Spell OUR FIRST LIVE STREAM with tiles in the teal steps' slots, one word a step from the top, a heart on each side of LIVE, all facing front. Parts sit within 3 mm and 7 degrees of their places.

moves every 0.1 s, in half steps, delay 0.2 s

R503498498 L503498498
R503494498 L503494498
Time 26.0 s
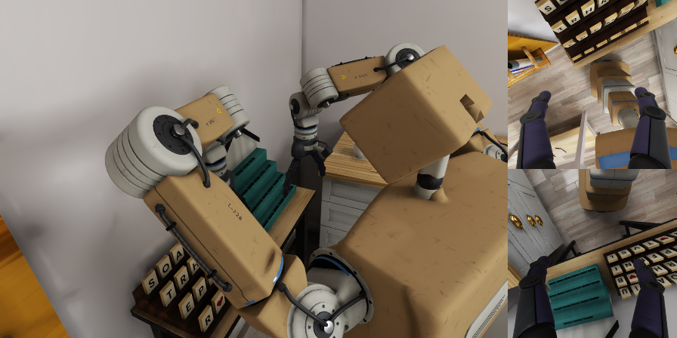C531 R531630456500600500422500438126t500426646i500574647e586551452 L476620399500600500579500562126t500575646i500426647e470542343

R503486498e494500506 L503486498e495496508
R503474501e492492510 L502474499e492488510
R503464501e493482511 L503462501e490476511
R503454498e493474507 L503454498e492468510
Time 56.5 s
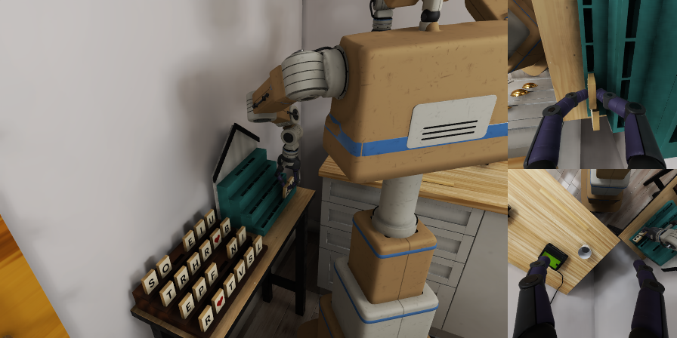C531 R604581551500600500402500481126t500426646i500574647e652508525 L523687537490599505412489546008t500513645i500488646e502587498

L501488497t500506500i500495500
L501474497
L500464496
L493462481
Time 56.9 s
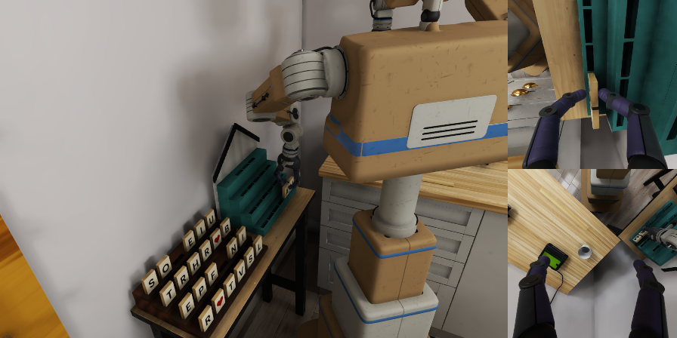C531 R604581551500600500402500481126t500426646i500574647e652508525 L523686537490599505412489546019t500519646i500483646e502586498

L482466464
L470470445
L462474432500500500500
L454478420
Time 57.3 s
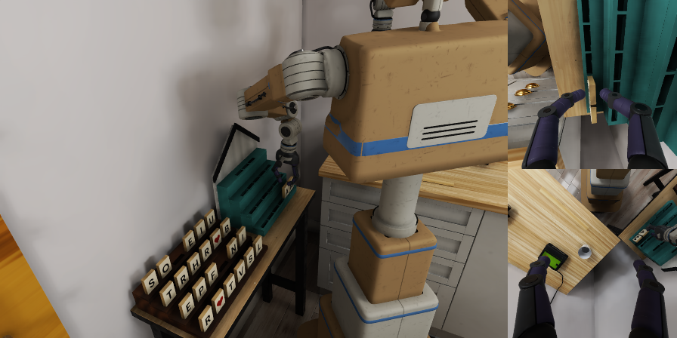C531 R604581551500600500402500481126t500426646i500574647e652508525 L521679533490599505412489546022t500520646i500481646e496584497

L449482412
L445486405
L442488400
L443492399498500501500
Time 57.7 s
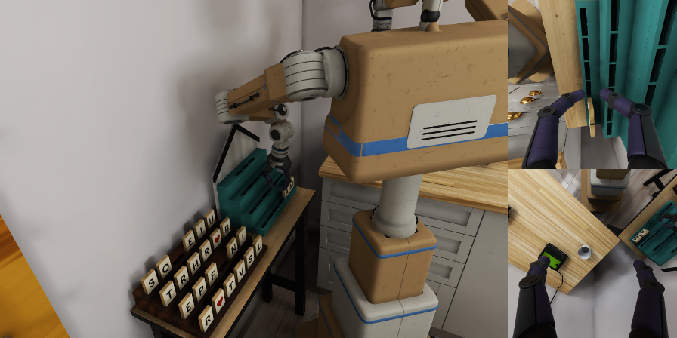C531 R604581551500600500402500481126t500426646i500574647e652508525 L511675516490599506412488546022t500520646i500481646e481582486

L441492395
L441494395
L441496395
L442498397500500500500
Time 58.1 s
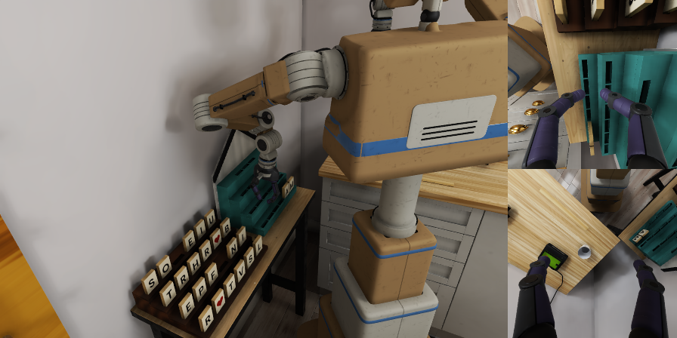C531 R604581551500600500402500481126t500426646i500574647e652508525 L499673495490599506412488546022t500520646i500481646e467579469

L442498397
L441498398
L441500395501500502500
L442502397
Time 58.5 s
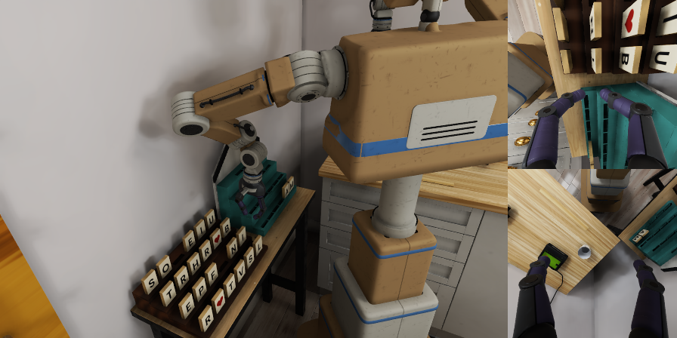C531 R604581551500600500402500481126t500426646i500574647e652508525 L488674477489599506412488546022t500520646i500481646e458571448

L441502395
L441502398
L440500401
L441502398
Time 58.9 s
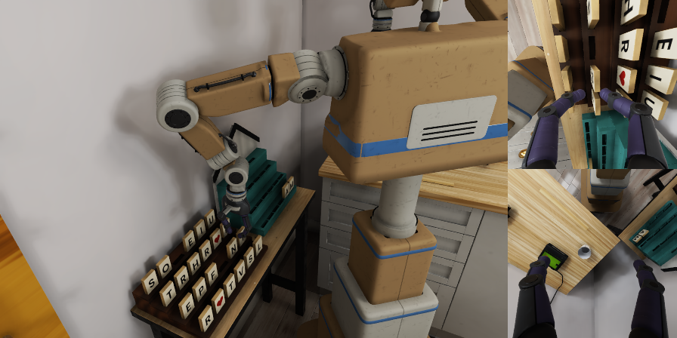C531 R604581551500600500402500481126t500426646i500574647e652508525 L475675453488599505412487546022t500520646i500481646e456559432

L440502396
L442504400
L442504400501498502500
L445504402
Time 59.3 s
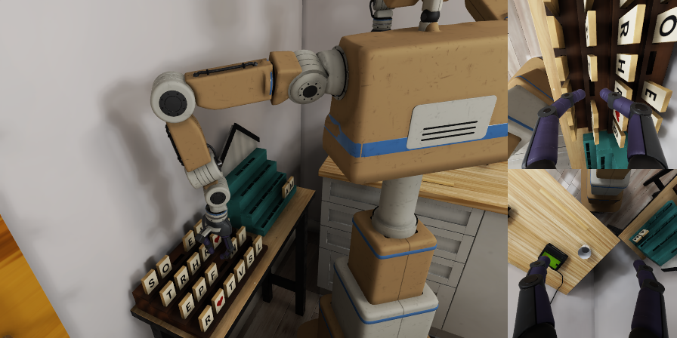C531 R604581551500600500402500481126t500426646i500574647e652508525 L462676432489599506412488546022t500520646i500481646e457551425

L449502407501500502500
L455504417
L458504425501500502500
L467504440
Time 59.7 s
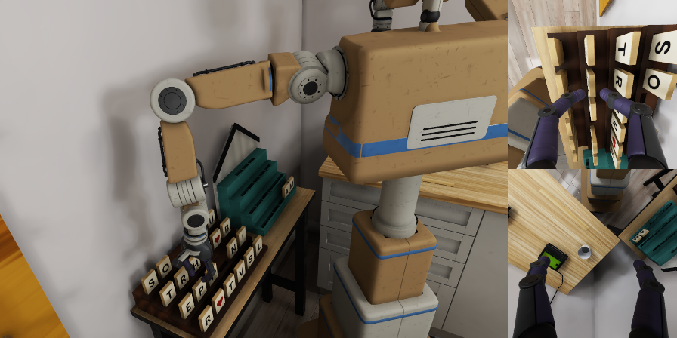C531 R604581551500600500402500481126t500426646i500574647e652508525 L451677413488599506412487546022t500520646i500481646e457553424

L476502454
L487500472
L498500489
hold
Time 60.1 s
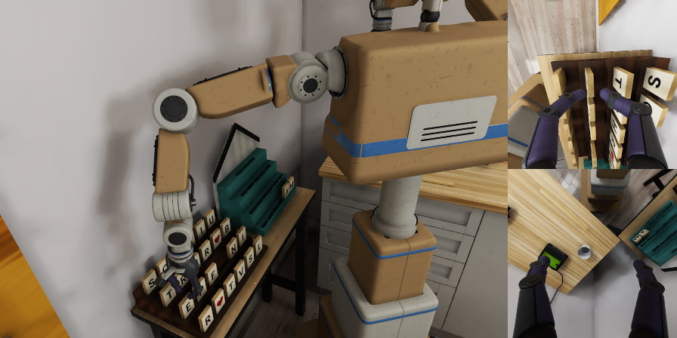C531 R604581551500600500402500481126t500426646i500574647e652508525 L445678403488599506412487545022t500520646i500481646e458560424

hold
hold
hold
hold
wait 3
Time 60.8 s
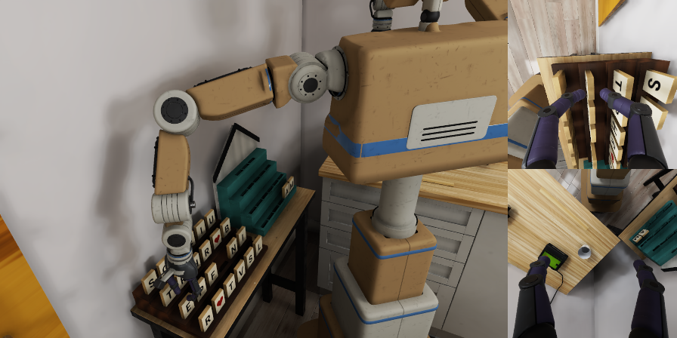C531 R604581551500600500402500481126t500426646i500574647e652508525 L444679401488599506412486545022t500520646i500481646e458561424

L503506501
L503516501
L504526500
L503526498t500496500i500505500
L502520499
L502508499t500496500
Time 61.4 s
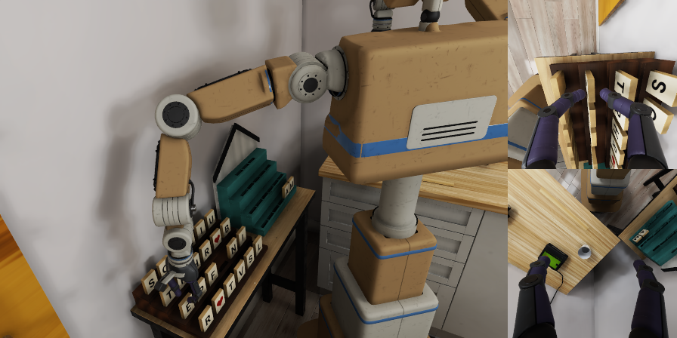C531 R604581551500600500402500481126t500426646i500574647e652508525 L445682402488599506412486545022t500520646i500481646e458564424

L503502498t500496500i500505500
Lt500496500i500505500
Lt500496500i500505500
L502494499t500499499i500503498
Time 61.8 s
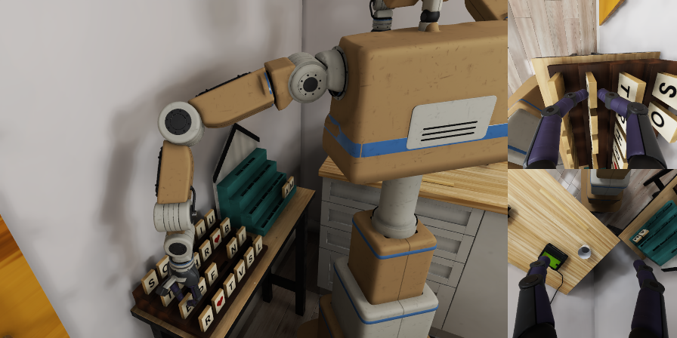C531 R604581551500600500402500481126t500426646i500574647e652508525 L445685402488599506412486545012t500515646i500487646e459567424

L502486499t500495497i500509495
L502476499t500491496i500515493
L502458499t500490496
L502442499
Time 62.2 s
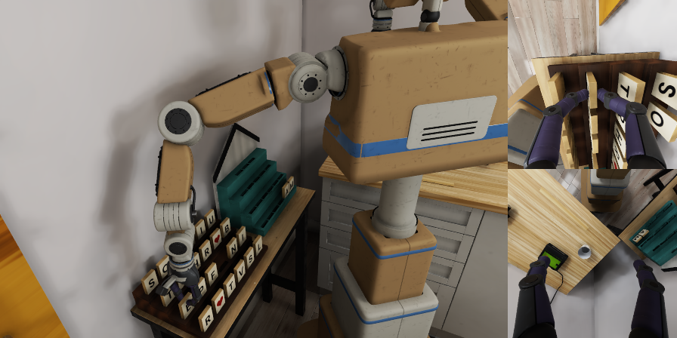C531 R604581551500600500402500481126t500426646i500574647e652508525 L445684402488599506412486545009t500514645i500489646e459567424

L503434498
L506436499i500514494
L510440505
L516448518
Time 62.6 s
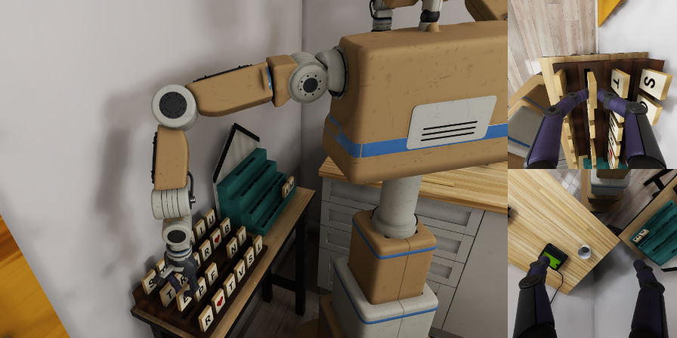C531 R604581551500600500402500481126t500426646i500574647e652508525 L444674402487599506412486545007t500513645i500489646e457556424

L527458535e501444506
L536464550
L544472562
L547480572
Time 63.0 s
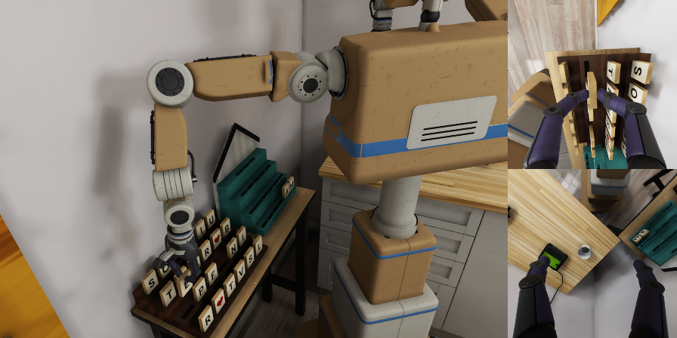C531 R604581551500600500402500481126t500426646i500574647e652508525 L447664405487599506412486545007t500513645i500489646e457543423

L553486580
L556490585
L559494590
L559498590501500497500
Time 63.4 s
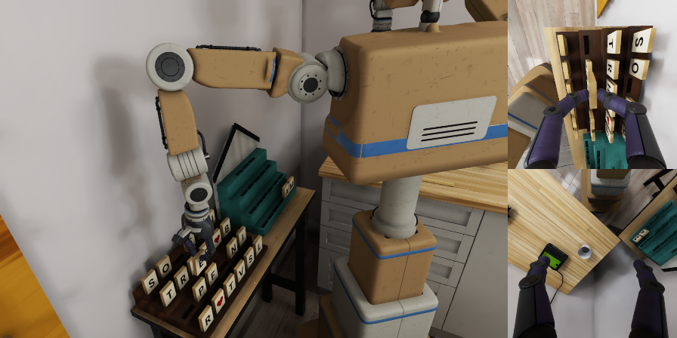C531 R604581551500600500402500481126t500426646i500574647e652508525 L456660420487599506412486545007t500513645i500489646e458535425

L561504594
L563508597499500498500
L564510599
L561512597
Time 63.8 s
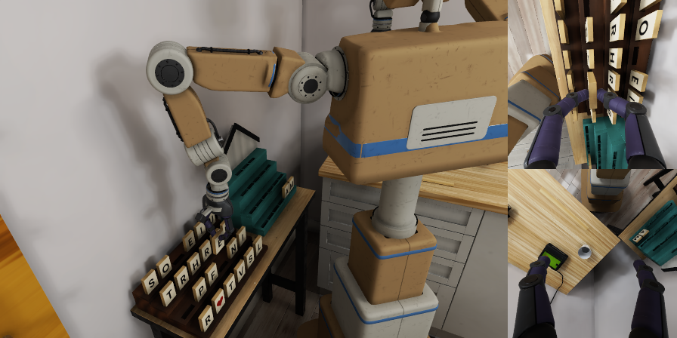C531 R604581551500600500402500481126t500426646i500574647e652508525 L468660439488599506412487545007t500513645i500489646e458537426

L561514597
L561516597
L562518598
L562518598
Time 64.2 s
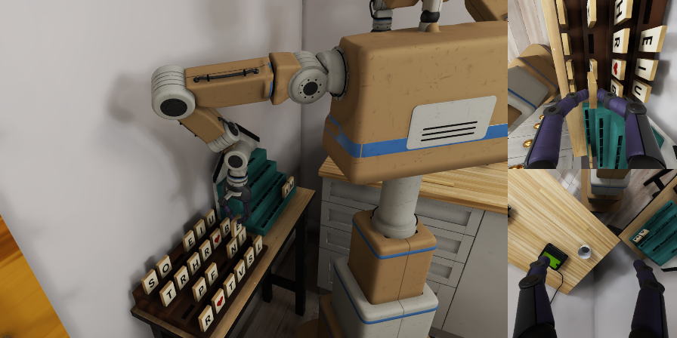C531 R604581551500600500402500481126t500426646i500574647e652508525 L478663457489599506412487545007t500513645i500489646e456553430

L563520597e538602601
L562522595e544574612
L560524592498500501500e546546615
L561524594e549528616
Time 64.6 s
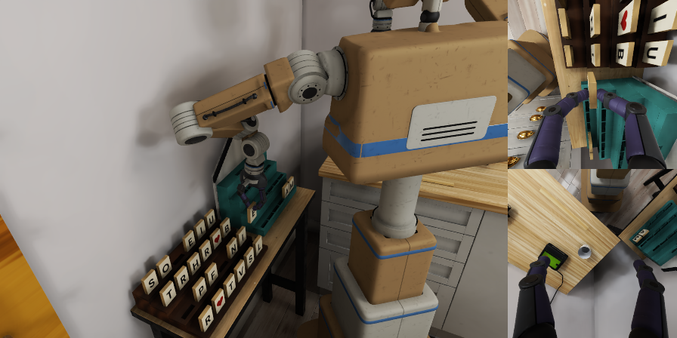C531 R604581551500600500402500481126t500426646i500574647e652508525 L490666479489599507412488545007t500513645i500489646e460577446

L557524591e552512609
L555524588500500500500e557504601
L553524585e559506586
L550524580
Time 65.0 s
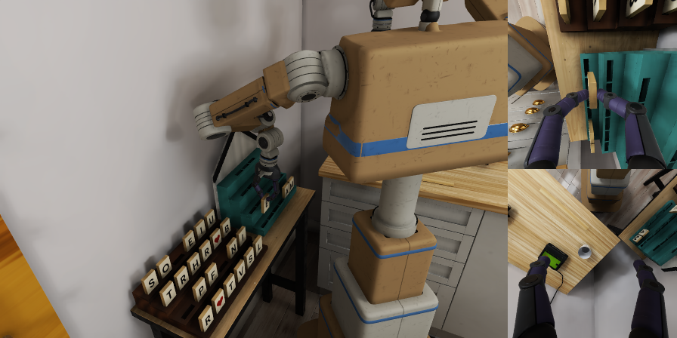C531 R604581551500600500402500481126t500426646i500574647e652508525 L503673501489599505412488545007t500513645i500489646e470584469

L547524572
L541524562
L535522551
L526518538
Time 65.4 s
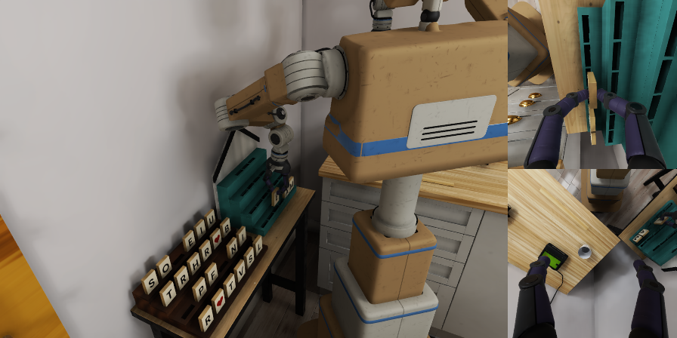C531 R604581551500600500402500481126t500426646i500574647e652508525 L512679518490599505412488545007t500513645i500489646e482586484

L516510521
hold
hold
hold
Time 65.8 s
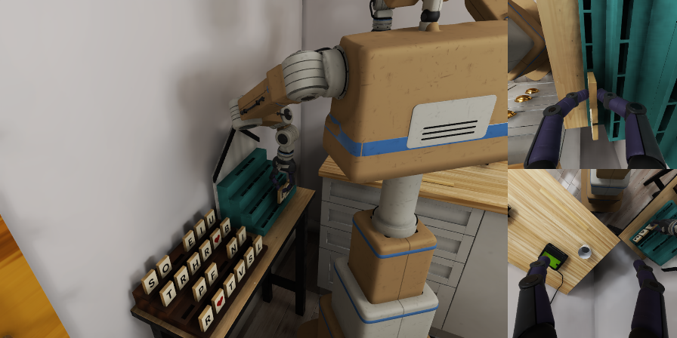C531 R604581551500600500402500481126t500426646i500574647e652508525 L517683526490599505412489545007t500513645i500489646e491588490

hold
hold
L503498498
L503500498498500501500
L503504498
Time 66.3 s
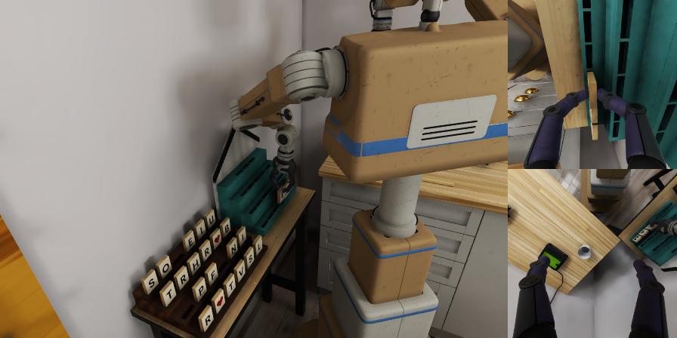C531 R604581551500600500402500481126t500426646i500574647e652508525 L517683527489599505412488545007t500513645i500489646e490588490

L503506498
L503508498
L502508499
L501510497
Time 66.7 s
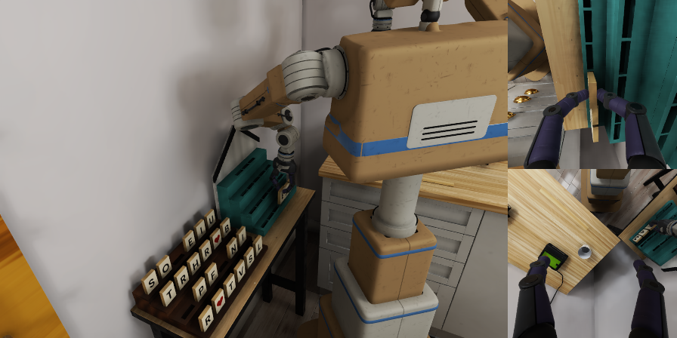C531 R604581551500600500402500481126t500426646i500574647e652508525 L518684527489599505412488545007t500513645i500489646e492589490

L501508497
L501506497
hold
hold
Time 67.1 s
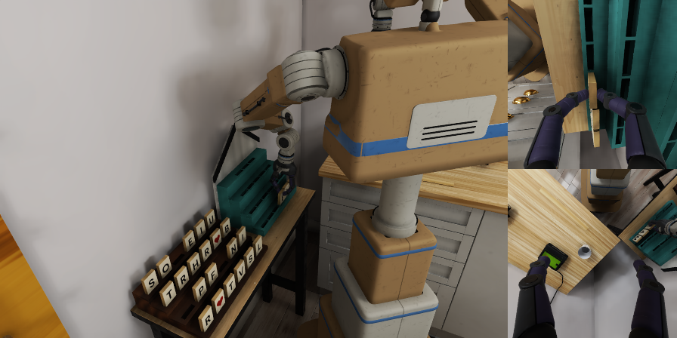C531 R604581551500600500402500481126t500426646i500574647e652508525 L518687527489599505412488545007t500513645i500489646e493590490

L502496499t500493498i500511496
Lt500498499i500504499
L503496498t500501500i500499500
L503496498t500503500i500497500
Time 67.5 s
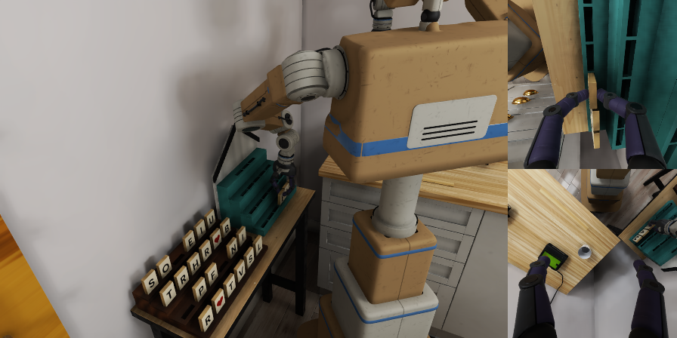C531 R604581551500600500402500481126t500426646i500574647e652508525 L518687527489599505412488545007t500513645i500489646e493590490

L503492498t500504500i500496500
L502488499
L501476497i500496500
L499466494t500501500
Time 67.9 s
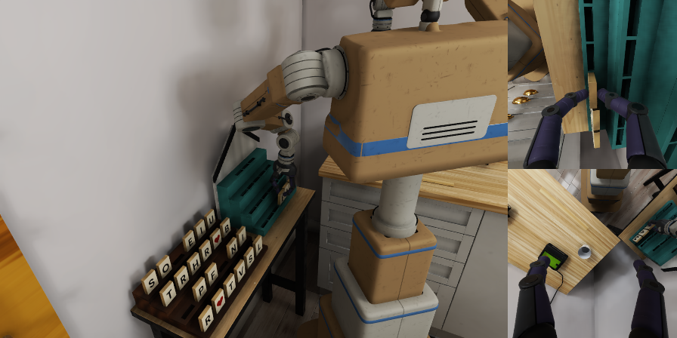C531 R604581551500600500402500481126t500426646i500574647e652508525 L518687527489599505412488545013t500516645i500486646e493590490

L493462481t500501500i500497500
L487466464
L478472446t500501500
L470478429
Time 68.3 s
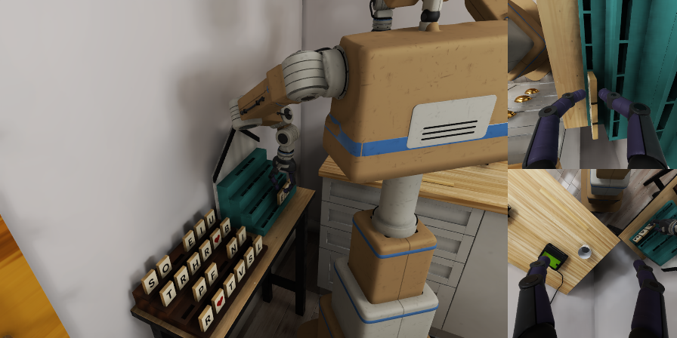C531 R604581551500600500402500481126t500426646i500574647e652508525 L517681525489599505412488545019t500518645i500482646e489588490

L463482415t500501501e444476460
L458484406e440472453
L455488398e440476438
L454492392
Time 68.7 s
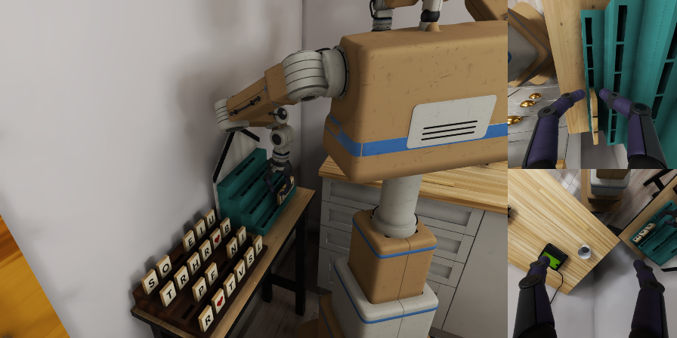C531 R604581551500600500402500481126t500426646i500574647e652508525 L511677512489599505412488545021t500519646i500481646e479585482

L452494391
L451496389
L451498389501502502500
L452500393
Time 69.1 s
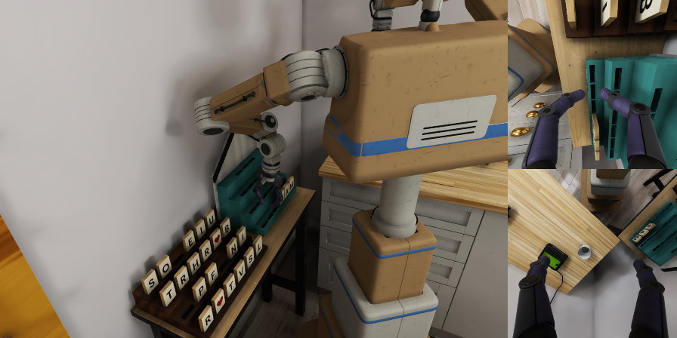C531 R604581551500600500402500481126t500426646i500574647e652508525 L502675491489599505412488545022t500520646i500481646e467580466

L453502395500500500500
L452504391
L451504389
L450504390
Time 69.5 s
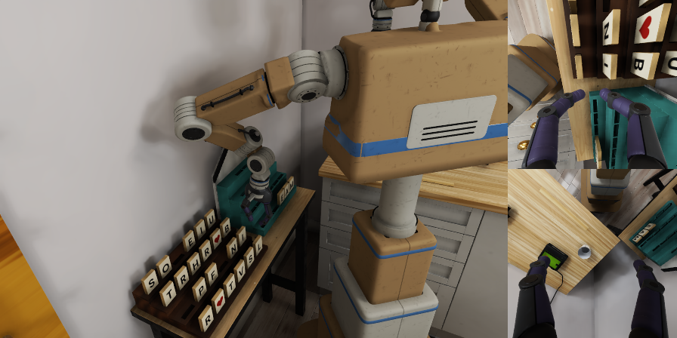C531 R604581551500600500402500481126t500426646i500574647e652508525 L492676469488599505412487546022t500520646i500481646e459573446

L451504392
L452504393503500501500
L451506392
L449506393
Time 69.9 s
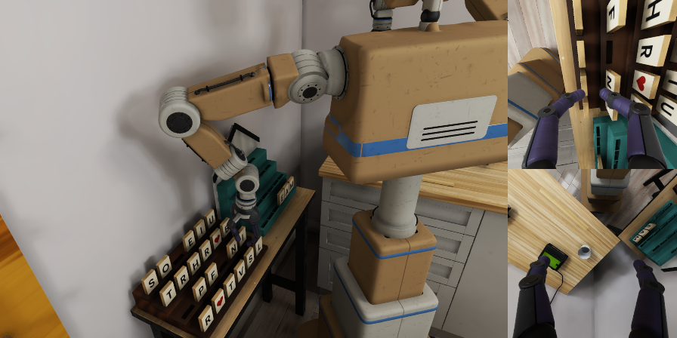C531 R604581551500600500402500481126t500426646i500574647e652508525 L482678447488599504412488546022t500520646i500481646e457561431

L451506392503500501500
L453508395
L457508397503500501500
L459508405
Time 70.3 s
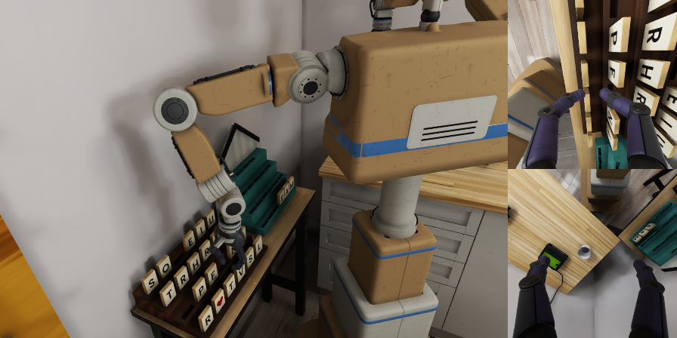C531 R604581551500600500402500481126t500426646i500574647e652508525 L472679424488599505412487545022t500520646i500481646e457558426

L462506410
L467506424
L473504439
L481504451
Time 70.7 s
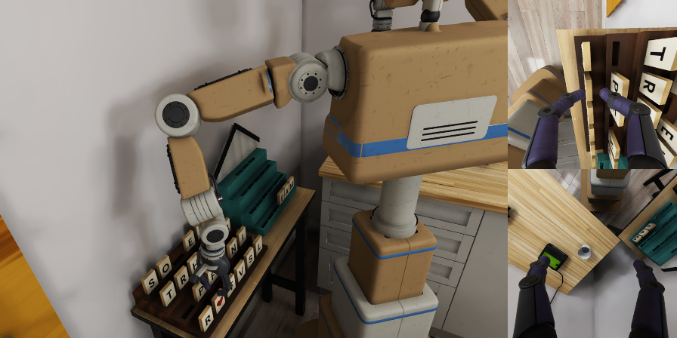C531 R604581551500600500402500481126t500426646i500574647e652508525 L463681405488599506412487546022t500520646i500481646e458564424

L489502471
hold
L501498497
hold
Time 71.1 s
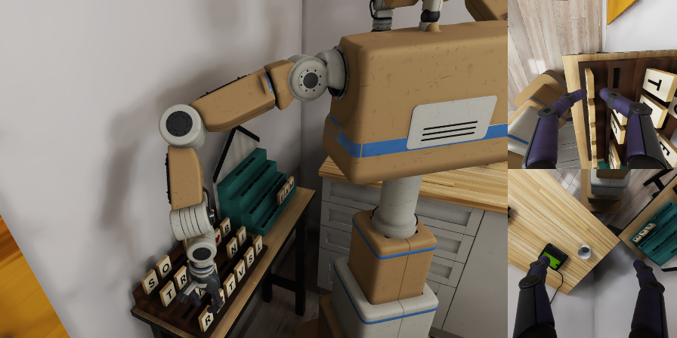C531 R604581551500600500402500481126t500426646i500574647e652508525 L458683395488599507412487545022t500520646i500481646e460569421

hold
hold
L503508498
L504518500
L503526501
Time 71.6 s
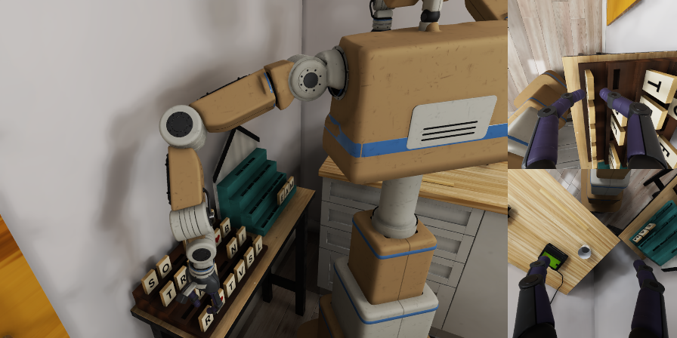C531 R604581551500600500402500481126t500426646i500574647e652508525 L458683394488599506412486545022t500520646i500481646e460569421

L502526499t500494500i500505500
L502518499
L502508499t500494500
Lt500494500i500505500
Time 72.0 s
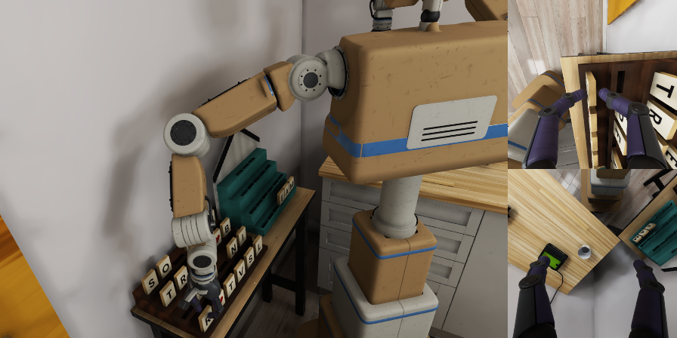C531 R604581551500600500402500481126t500426646i500574647e652508525 L458689395488599506412486545016t500516646i500483646e462573421

Lt500494500i500505500
Lt500498499i500503499
L503496498t500495497i500509496
L503488498t500491495i500515493
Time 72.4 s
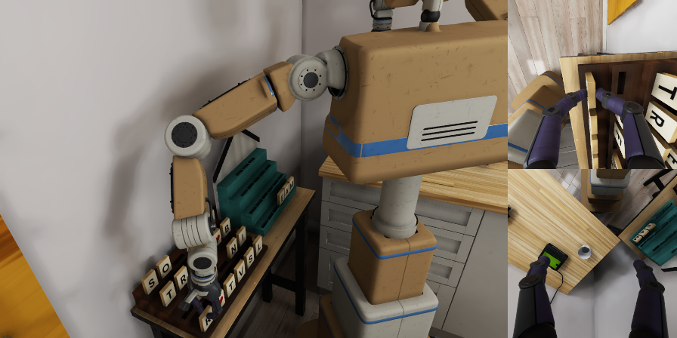C531 R604581551500600500402500481126t500426646i500574647e652508525 L458689395488599506412486545009t500511647i500486647e462575421

L503474498t500489495i500516493
L502456499t500489495i500516493
L499442498
L494440501
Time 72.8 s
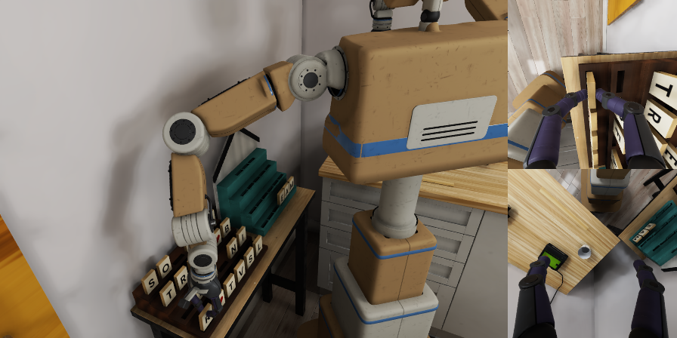C531 R604581551500600500402500481126t500426646i500574647e652508525 L458686395488599506412486545007t500511646i500487646e462573421

L488446503
L488454515
L494460528
L506466543
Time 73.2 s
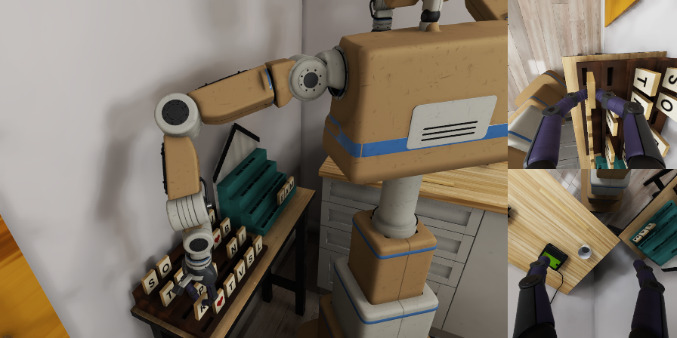C531 R604581551500600500402500481126t500426646i500574647e652508525 L456675395487599506412486545007t500511646i500487646e459563422

L515472554
L524478568
L531482580
L540488586
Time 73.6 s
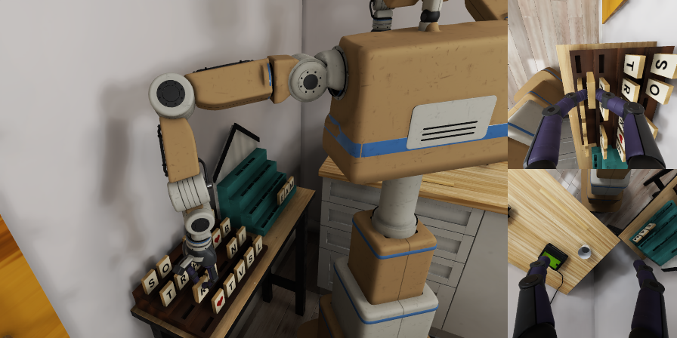C531 R604581551500600500402500481126t500426646i500574647e652508525 L457669405487599506412486545007t500511646i500487646e457552424

L545492590
L548496595
L552498597499500498500
L556502600
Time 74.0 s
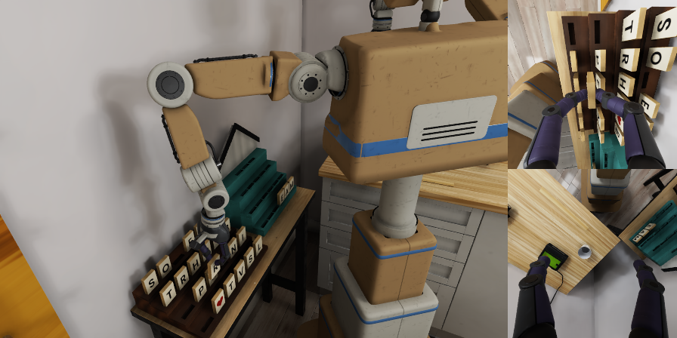C531 R604581551500600500402500481126t500426646i500574647e652508525 L465668423487599506412486545007t500511646i500487646e457545425

L557504601
L557504599
L559506602499500498500
L558508600
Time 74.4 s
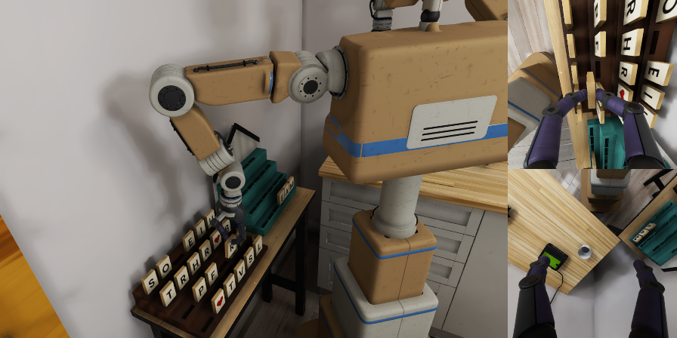C531 R604581551500600500402500481126t500426646i500574647e652508525 L475669444488599506412487545007t500511646i500487646e456548426

L557508599
L557510599
L557510599
L556512597
